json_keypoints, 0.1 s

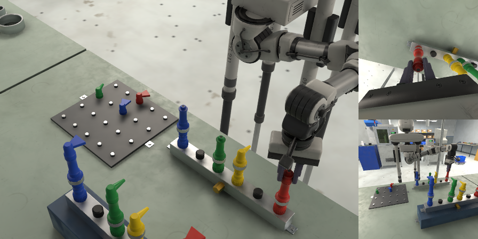R 595 370 168, 0 1 -100, 50 -87 -1, 24. Base. Camera 1261 645 966, -54 -51 -67, -69 73 0
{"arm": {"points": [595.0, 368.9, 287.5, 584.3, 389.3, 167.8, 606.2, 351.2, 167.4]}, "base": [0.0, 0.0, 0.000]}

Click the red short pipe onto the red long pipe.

{"arm": {"points": [594.5, 366.9, 290.5, 578.2, 394.6, 171.0, 608.4, 341.8, 170.1]}, "base": [0.0, -0.1, 0.000]}
